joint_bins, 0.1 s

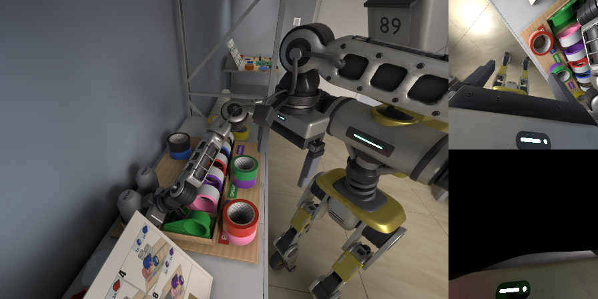R joints 89 21 -124 57 46 -52 -80, 706 -289 41, 68 -42 -60, 53 85 0, 85. L joints 130 6 -99 74 129 -98 68, 403 -22 343, 0 0 -100, 0 -100 0, 110. Torso joints 448. Base. Camera 662 192 605, -41 -70 -59, -87 50 1

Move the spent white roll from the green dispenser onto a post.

127 128 128 127 128 128 128 162 128 128 128 128 128 128 128 255 128 128 128 128
